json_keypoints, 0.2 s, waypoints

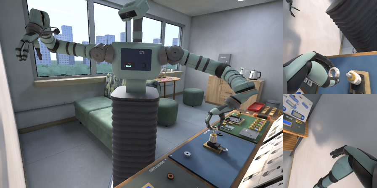R 359 -431 399, 0 0 -100, 100 0 0, 81, tips 13 -10 103, 18 89 104, 3 90 105. L 378 383 123, 1 0 -100, -2 100 0, 25, tips 13 -19 104, 20 -56 105, 5 -57 105. Base. Camera 989 58 421, -97 -2 -25, -3 100 4
{"right": {"points": [358.5, -431.0, 518.8, 308.2, -430.7, 398.8, 408.8, -430.7, 398.8], "thumb": [12.6, -10.3, 103.3], "index": [17.8, 89.0, 104.3], "middle": [3.4, 89.6, 105.3]}, "left": {"points": [376.9, 382.0, 243.1, 377.9, 405.0, 123.2, 378.9, 360.0, 123.0], "thumb": [13.0, -19.2, 104.4], "index": [20.1, -56.4, 105.1], "middle": [5.3, -57.3, 105.3]}, "base": [0.0, 0.0, 0.000]}

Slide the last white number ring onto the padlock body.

{"right": {"points": [358.2, -430.9, 519.0, 308.0, -430.5, 399.0, 408.6, -430.5, 399.0]}, "left": {"points": [358.8, 396.6, 238.8, 360.9, 411.6, 118.8, 356.4, 381.7, 118.8], "thumb": [13.9, -35.0, 100.6], "index": [18.9, -49.2, 103.2], "middle": [5.1, -50.2, 103.0]}}
